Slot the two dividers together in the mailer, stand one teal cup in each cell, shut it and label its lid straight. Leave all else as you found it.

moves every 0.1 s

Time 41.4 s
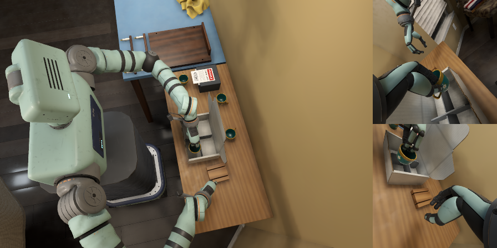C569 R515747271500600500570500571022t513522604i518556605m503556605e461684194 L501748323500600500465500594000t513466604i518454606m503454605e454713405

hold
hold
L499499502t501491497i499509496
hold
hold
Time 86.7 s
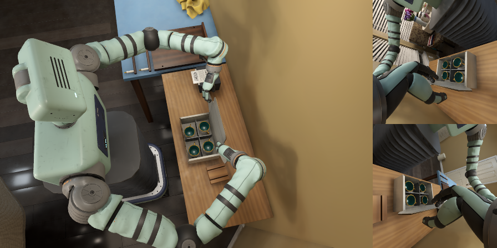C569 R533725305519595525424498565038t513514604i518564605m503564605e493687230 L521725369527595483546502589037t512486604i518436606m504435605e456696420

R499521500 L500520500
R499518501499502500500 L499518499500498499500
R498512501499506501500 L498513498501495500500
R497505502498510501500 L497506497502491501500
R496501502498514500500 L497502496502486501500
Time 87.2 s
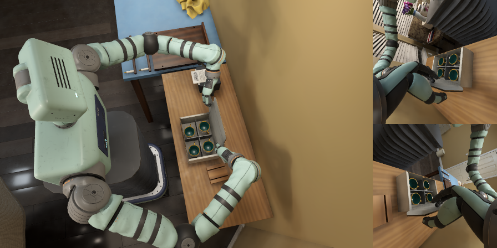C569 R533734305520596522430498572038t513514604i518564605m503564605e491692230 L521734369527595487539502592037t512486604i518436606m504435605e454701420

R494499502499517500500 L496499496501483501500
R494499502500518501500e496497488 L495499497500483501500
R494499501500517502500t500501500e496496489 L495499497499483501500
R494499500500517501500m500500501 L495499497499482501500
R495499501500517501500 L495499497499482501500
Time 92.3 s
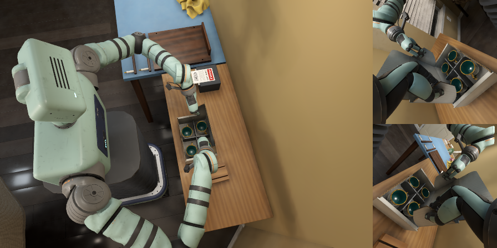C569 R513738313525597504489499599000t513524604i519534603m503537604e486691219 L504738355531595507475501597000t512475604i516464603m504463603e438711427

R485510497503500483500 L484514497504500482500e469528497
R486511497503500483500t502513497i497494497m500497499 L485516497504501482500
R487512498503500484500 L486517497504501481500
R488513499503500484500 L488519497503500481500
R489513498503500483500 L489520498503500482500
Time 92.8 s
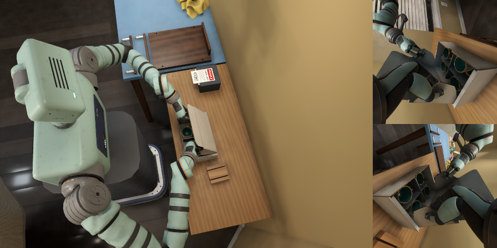C569 R507745311554584509488497599000t513524604i517535603m503537604e476704213 L498746354562577512476504597000t511475603i516464603m504463603e419725425

R490513498504500483500 L491519498504500483500
R491514498504500483500 L493516498503500486500
R492513498503500484500 L495511499502500491500
R493510499502500488500 L498506500
R496507500501500492500 L500502500501500499500t503490498i501507497
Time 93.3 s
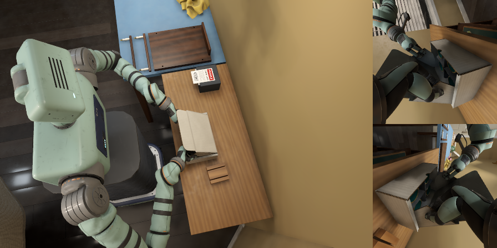C569 R503752311575564513487495599000t513524604i517535603m503537604e461719211 L495752353577562515477505597000t512475603i516464603m504462603e406732420

R498503500
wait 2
Lt501492498i501505498
L499498499t500497499i501502499
L498498499t500501500i500499500m500499500
Lt500501500m500498500
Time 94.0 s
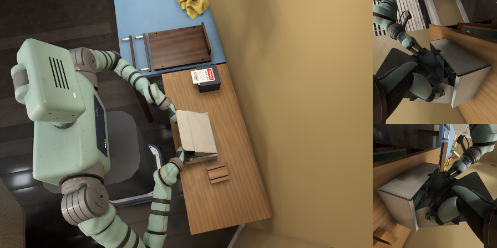C569 R503752311577562514487495599000t513524604i517535603m503537604e459720211 L495752353577562515477504597001t512477604i516465603m504463603e406732420

L498498500t500501500i499497501m500497500
L497496499t500501499i499494502m500497500
L490491498t500503500i498487503m500490501
L484487498t501509500i499478503m500482502
L481485501t501515500i500474502m500479502
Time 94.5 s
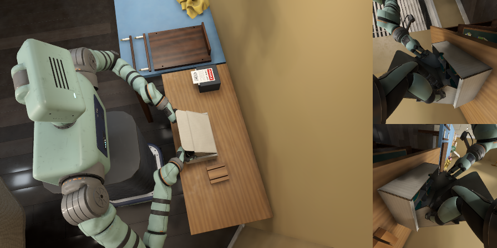C569 R502752311577562513487495599000t513524604i517535603m503537604e459720211 L491749353577562515477504597016t512483604i514456606m504452604e403732421

L480485508t501516500i502475500m500479501
L483490524t500517500i502478500m500480500
L488496540499499500500t500514500i502478500m500482500
L494496544498496503500t500513499i502480499m500480500
L500494540496493507500i501485499m500485500
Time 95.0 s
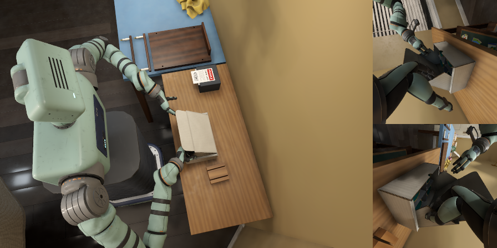C569 R502752311577562513487495599000t513524604i517535603m503537604e459720211 L484745368575564516475505597074t513507604i517419606m504420606e394720433

L506492527495490510500
L510491513495488511500
L512491505494487511500
L513491502494487511500t500499501e523510493
L513490502494487512500
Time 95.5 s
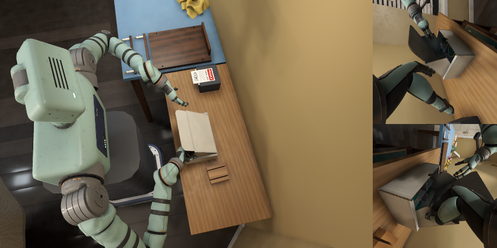C569 R502752311577562513487495599000t513524604i517535603m503537604e459720211 L489741376556580523453508588081t513510603i517413605m504411606e401717435

L513490501494487512500
L513490500494487511500
L513490499494487511500
L514490498494486511500
L515489495494486511500t500501500
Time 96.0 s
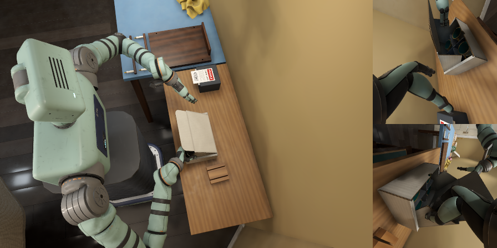C569 R502752311577562513487495599000t513524604i517535603m503537604e459720211 L496737376530592524431504572081t513509603i517413605m504411606e418717432

L517488492495486511500
L517488489496486510500
L519487484496485509500
L520486480497484509500
L519485474498484509500
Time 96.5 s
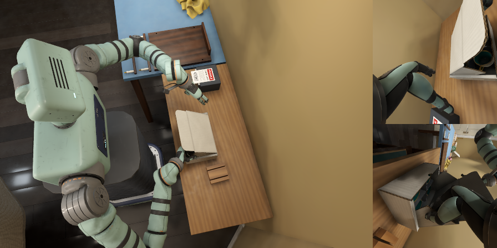C569 R502752311577562513487495599000t513524604i517535603m503537604e459720211 L506731368505598521413493549081t513510603i517413605m504411606e440712424

L518486469499484508500
L513488466498484508500
L507490465497484508500e533487470
L499493464496484508500e527489471
L492497464495484508500
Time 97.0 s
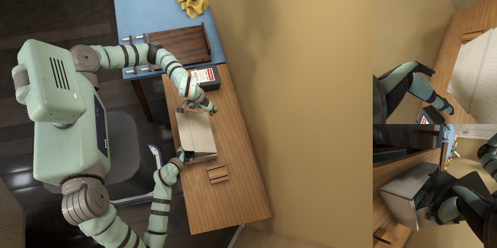C569 R502752311577562513487495599000t513524604i517535603m503537604e459721211 L511726349482597516405479522081t513510603i517413605m504411606e461704408

L487499463494484508500
L485500464494485508500
L486500471495488507500
L488500478496491505500
L493500488498495503500
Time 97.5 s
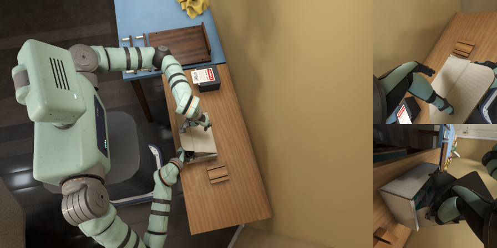C569 R502752310577562513487495599000t513524604i517535603m503537604e459721211 L503727331467594501406467500081t513510603i517413605m504411606e469697398

L497499497499498501500
Le498504499
hold
hold
hold
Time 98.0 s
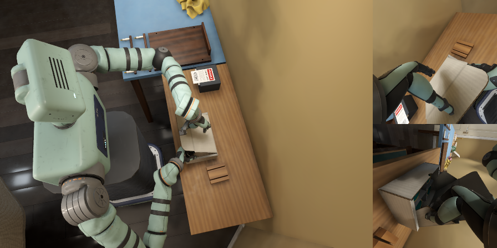C569 R503752311577562513487495599000t513524604i517535603m503537604e459720211 L503727330466594500406466498081t513510603i517413605m504411606e469698397

hold
hold
L500498502
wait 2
Rt501513496i499493496m501498499
hold
Rt501506498i499496498m500499499 L497500501
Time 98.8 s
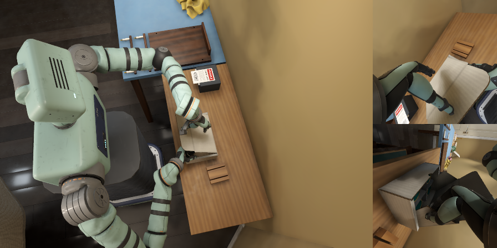C569 R503752310577562513487495599000t512524604i517535603m503537604e459720211 L503727330466594500406466498081t513510603i517413605m504411606e469698397

Rt501500500i501500500m499500500 L494503500
R498498501t500499500i501501500m499501500 L493505500499501500500
Rt500499500i501501501m500502500 L493505501
Rt501499500i500502501m500503500 L495503501
R498498500t501498500i500503501m500503500
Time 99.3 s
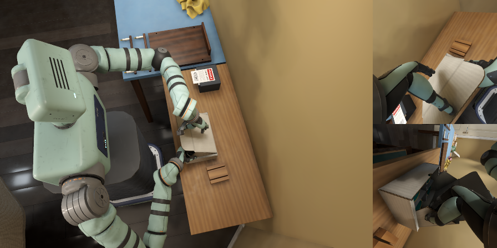C569 R502752311577562513487495599004t512522604i517537604m503539604e459720211 L500729330466594499406466499081t513510603i517413605m504411606e467700398

R494494499t501493500i500514502m499513501 L498499500
R487489498t501488500i501522502m499517501 L498499500t500499500
R482485495t500485500i500524502m500520501e497496493
R482484490t500485500i500522500m501519501e496492489
R489487479t500491500m501515501
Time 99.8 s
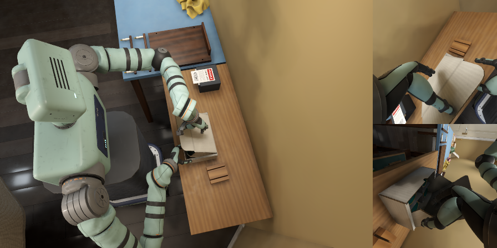C569 R496747308577562513487495599043t513507605i518562606m502561605e457719207 L500729330465594499406465500081t513510603i517413605m504411606e467700398

R500493465t500497500i500508499m501510500
R514498460498501503500t500502500 L497501500
R528499463496502507500t500504500 L493505499
R538498474494503511500t500505500 L491509499
R544497487492504515500t500503500 L491510500
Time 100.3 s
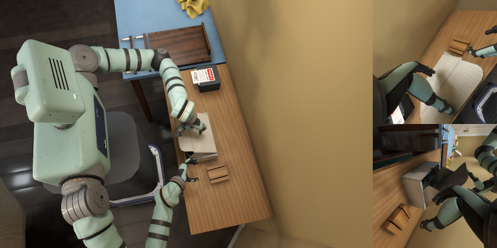C569 R506746289571570508489499599052t513506605i518570605m503571605e459697195 L498732330466594500406466500081t512509603i517413605m504411606e466702398

R544497498492504516500 L492509500
R540497506493504516500 L491509500
R534498515494504517500 L491510499e494512499
R527499525495504518500 L491509499500500499500t500499500e493513498
R520500534497504518500 L491510499500500498500
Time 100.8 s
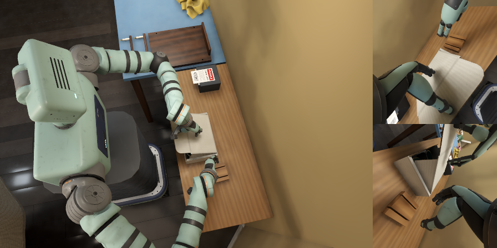C569 R527747293545589494496508600051t513507605i518570605m503571605e481684209 L494738329466594500406466499081t513509603i517413605m504411606e464707398

R514501541498503518500 L492510499500500497500t501500499
R510503542500501518500 L492511499500500496500t501499499
R508503540501500518500 L492511499500500494500t501498500
R507504538502499518500 L492510499500500492500t501495502
R506505536503498518500 L492510499500501492500t501495502
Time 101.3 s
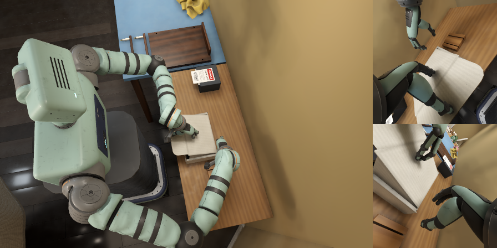C569 R533749315511599494494507600051t513507605i518570605m503571605e494687235 L491745329475597500403475500081t513509603i517413605m504411606e459713399

R504507534503497517500 L493510498500502492500
R502509534503497515500 L494510498500502491500
R499513530502498511500 L495507499500501493500
R494518523501499506500
R493514514 Lt500499500
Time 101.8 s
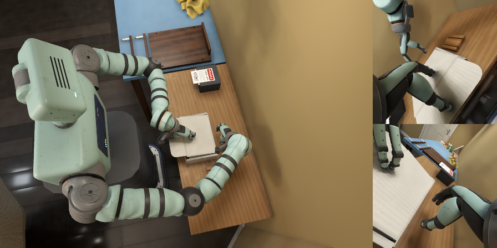C569 R533757332486599498488500599051t513507605i518570605m503571605e496696259 L489749328486599500401486502081t514506604i517413605m504411606e455718400

R496506505
L499499499
hold
R499498499
hold
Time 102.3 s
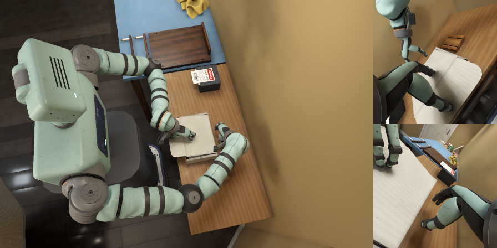C569 R532759333486599498489500599051t513507605i518570605m503571605e495697260 L489749328486599500401486502081t514506604i517413605m504411606e455718400

hold
hold
Lt500499500
hold
hold
hold
Lt499500500
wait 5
Lt500499500
hold
R497501500 L498500500500501498500
R494508503 L496505498500504495500
R491514504 L495511496499507491500
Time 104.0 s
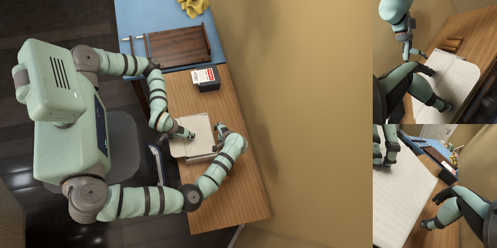C569 R531762334486599498489500599051t513507605i518570605m503571605e495698260 L488751327491600500401491506080t513505604i517413605m504411606e454719400

R491516502 L494514496499509488500
R493514500 L493513496499510487500
R496507499 L494510496498511486500
L495508496497511485500
R499499500 L496507496496511485500
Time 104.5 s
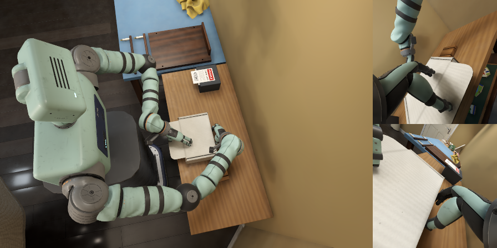C569 R528767334486599498489500599051t513507605i518570605m503571605e493701261 L486757325515599496404515523080t513505604i517413605m504411606e448721407

L497507497496511486500
L498506499495511486500
L499506499494510486500
L501506500494510485500t501499501e494494514
L504505502493509485500e494495513
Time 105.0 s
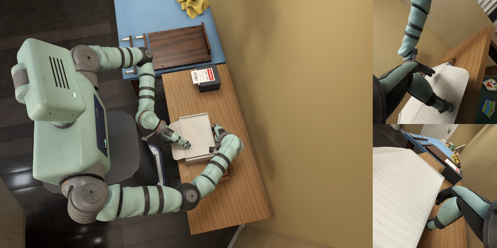C569 R528767335486599498489500599051t513507605i518570605m503571605e493702261 L487760324540589480420545540081t514507603i517413605m504411606e444718414

Rt500501500 L507503503492506485500e490500510
L508501504494503488500t500497500
L504496501499499498500
L501491499504495508500t497496500
L499488497506493513500t496497500
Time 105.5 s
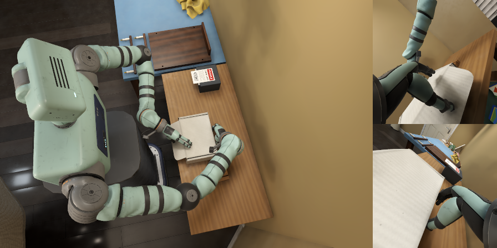C569 R529767335486599498489500599050t512508605i517570605m503571605e493702261 L488759324543588478421548539081t516507603i517413605m504411606e443718417

L499486497507492515500t496498500
Rt502501500 L500485500506491515500t497499500e515497488
Ri501501501 L501485501505490514500t498501501
L501485502505489514500t500503501
L502484502505489514500t501504500
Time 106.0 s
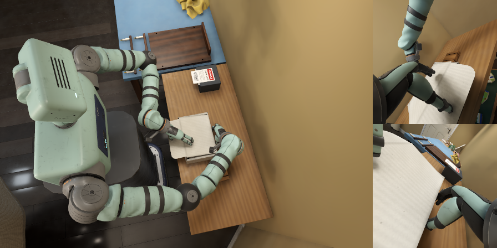C569 R529767335486599498489500599050t513508605i518571606m503571605e493702261 L488752325519598494405520526081t512508604i517413605m504411606e449718409

L503485502504489514500e512499483
Ri501499500 L503485503503489514500
L503484504502489515500
Ri500499499 L503484504502490514500
Rt501500500 L503486503502492511500
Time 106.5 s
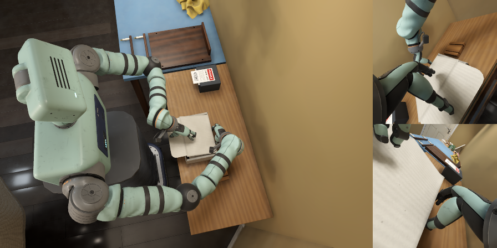C569 R529767335486599498489500599050t513508605i518571605m503571605e493702261 L490744327493600500401493507081t513510604i517413605m504411606e455718401

L502490502501494508500
hold
L499497501500499501500
hold
hold
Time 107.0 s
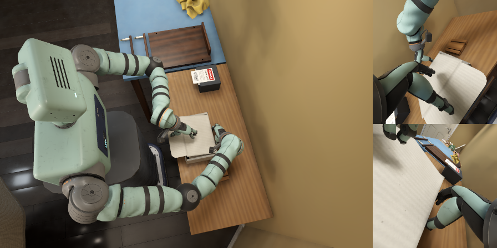C569 R529767335486599498489500599050t513508605i518570605m503571605e493702261 L490742328487599500401487503081t513510604i517413605m504411606e457716399

L491506499501499497500
Rt500499500 L484513498501498493500
L482514498500498491500
L484512498500498490500
L488510499500498487500
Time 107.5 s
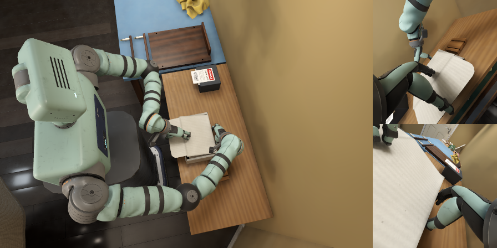C569 R529767335486599498489500599050t513508605i518570605m503571605e493702261 L484749327502600500400502499081t513510604i517413605m504411606e452722399

L493508500500499485500
L495506499500500485500
L496504500501501487500e499499504
L500502500501500493500e503495503
L505500500500500496500
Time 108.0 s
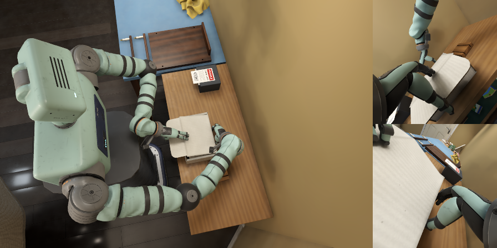C569 R529767335486599498489500599050t513508605i518570605m503571605e493702261 L483752327524597501403524499081t513510604i517413605m504411606e449723401

L506498500500500494500
L506497501500500490500
L507497502500500486500
L509497503501500485500t499497501
Rt501500500 L511497503501500487500t499494502
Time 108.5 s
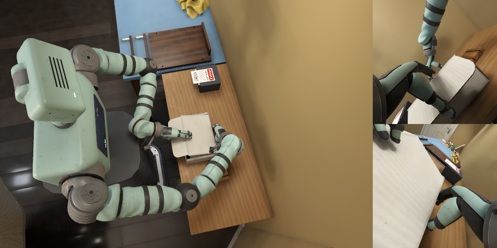C569 R529767334486599498489500599050t512508604i517570605m503571605e493701262 L488751328544590501410544499081t514516601i517413605m504411606e450722402

Ri500500501 L513497503500500490500t499492503e509490503
L515498503500500494500t499491503e511488503
Rt502500500 L516499504t499489504e510489503
Ri501500500 L516499504500500502500e509488503
Rt503500500 L515499503500500505500t499490503e509487503
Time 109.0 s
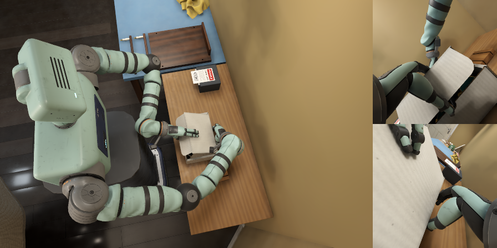C569 R529767335486599498489500599050t511508604i517571606m503571605e493702261 L496751330548588500412548499081t513511603i517412604m504411606e454717404

Ri502500500 L515500503500500507500e510486502
L515501503500500509500t499492502e510485502
L514502503500500510500e510486502
Rt503500500 L512502502500500509500e508488501
L507501501e505493500
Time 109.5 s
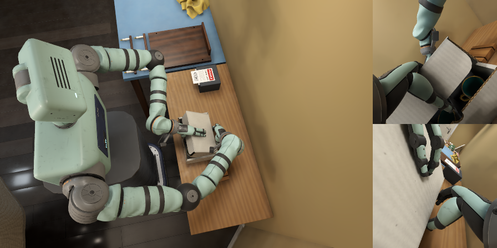C569 R529767335486599498489500599050t512508604i518571606m503571605e493702261 L503752331535594501406535499081t513507604i517411604m504411605e458711405

L502499500500500502500i501501501
Rt503500500i501500499 Lt499497501
hold
Lt499498501
Ri501501500 Lt500498501
Li500502501
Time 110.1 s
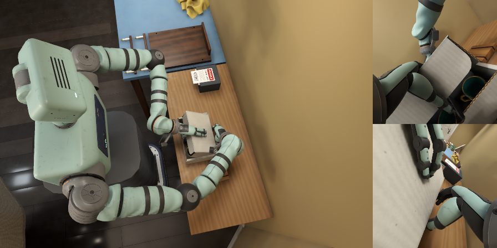C569 R529767334486599498489500599050t513508604i518570605m503571605e493702261 L503752331534594501406534499081t512508604i518411604m504411605e459710404

Rt502501501 L500501500500500504500t500498501
L500504500499499508500t500499501
L498505500499499509500t500499500
Ri500500501 L495505499500500508500
L494504498500500509500m500502500
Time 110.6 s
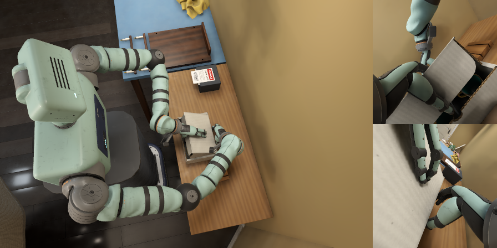C569 R529767334486599498489500599050t513508605i518571605m503571605e493702261 L502754331523597500403523498081t513510603i518410604m504410605e459709404

Rt501498500 L495505498500500511500i500504501e504494499
Rt500503500i500497500m500498500 L495506499500500513500i500504501m500503500e506492499
Rt500507499i499494499m500497499 L496506499499500515500i500505502
Rt500512499i499492499m500496500 L497507499499500514500
Rt501509499i500495500 L498506499500501512500m500505502
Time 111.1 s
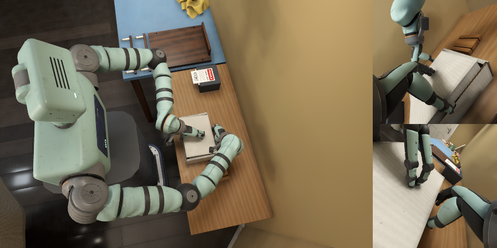C569 R528767335486599498489500599041t513514605i517566605m503568605e493702261 L500757330502600500400502498081t513509604i518412605m503409604e462707403

Rt500502499i500499500m501500500 L499504500500501508500
Rt500496500i500503500m500502500 Lt500501500
Ri500502500m500499500 Lt500502500i500498500m500506502
Rt500492500i500506500m500503500 Li500497499
Lm500506501
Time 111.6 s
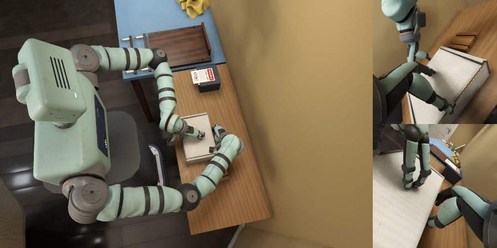C569 R528767335486599498489500599042t513513604i517567605m503568605e493702261 L500758330496600500400496499081t513509604i518414605m503410605e462706403

Rt500495500
Lm500507501
R500494498t500496500i500504500m500503500 L497496500t500492501i500504500m500507500
R504485495t500496500m500504500 L497486500t500487501i500510500m500511500
R506478493 L499478502501501501500t500486501i500510500m500511500
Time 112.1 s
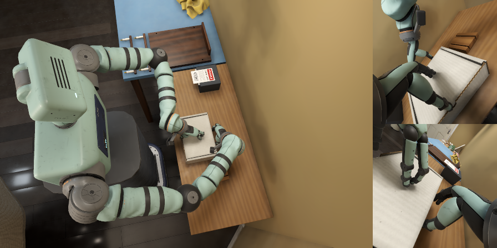C569 R529765334486599498489500599053t513507604i517572605m504572605e494700260 L500757330495600500400495499076t513505604i518416606m503416605e463705403

R506476492e506486493 L500477507504505501500t500489500i500507499m500512500
R505477489e505486489 L500482514508511501500t500490500i500507499m500512500
R501479486501499499500e503489483 L501491523513517501500t500489500i500510500m500512500
R495480479501498497500 L501498528515520501500t500489500i500511500m500512500
R488480469501498496500 L501499529516521500500t500491500i500512500m500505500
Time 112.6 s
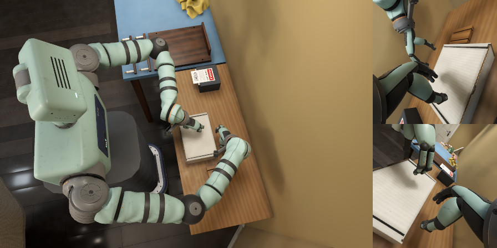C569 R531753326489599499487500599057t513505604i517574605m504574605e496693249 L501749340496598519403492521039t513486605i518433606m503436605e463696410

R483480461501498495500 L500500528516522500500t500497500i500505500m500505500
R481480457501497495500 L499501527516522501500i500502500m500501500
R482482460501497495500 L499501527517521500500t500496499i500503499m500504499
R485486468500497496500 L499502526517521499500t500498500i500502500m500502500
R490490479500498498500 L497503525516522499500t500496499i500503500m500502500
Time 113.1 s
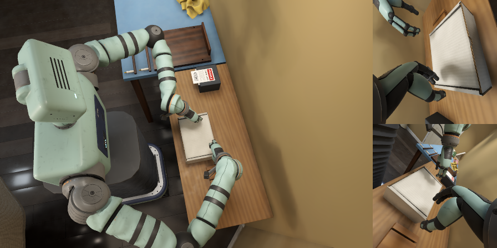C569 R523743306499600500483500599057t513505604i517574605m504574605e490686224 L502750356511587547419480555026t513480605i518441605m503441605e460689419

R495494491 L497504525516522499500t500500499i500501500e493488512
L497505525517521499500t500501500
L496504524517521499500t500501500
L495505523517521498500
L495505523517521498500
